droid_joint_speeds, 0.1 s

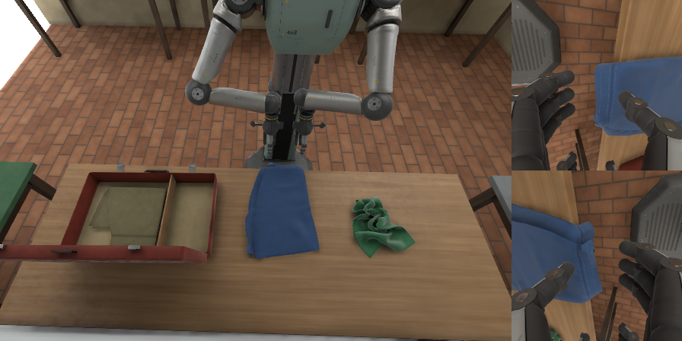R joints 39 32 -99 120 -73 -75 -10, 269 -108 87, 33 0 -95, -95 0 -33, 53, tips 0 -37 145, 23 35 147, 0 34 147, -23 35 147. L joints 58 6 -124 114 -83 -61 31, 267 48 88, 34 0 -94, 94 0 34, 53, tips 0 36 145, 23 -34 147, 0 -35 146, -23 -34 147. Torso joints 939. Base. Camera 1019 -159 1100, -51 -1 -86, -3 100 1

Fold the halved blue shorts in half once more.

[0.23, 0.02, 0.17, -0.19, 0.18, 0.59, -0.37, 0.68, 0.000, 0.030, 0.000, 0.000, -0.042, 0.000, 0.000, -0.032, 0.000, 0.000, -0.042, 0.000, -0.01, -0.01, 0.00, 0.00, -0.03, 0.00, 0.03, 0.58, 0.000, 0.000, 0.000, 0.000, 0.000, 0.000, 0.000, 0.000, 0.000, 0.000, 0.000, 0.000, 0.000, 0.000, 0.000, 0.00]
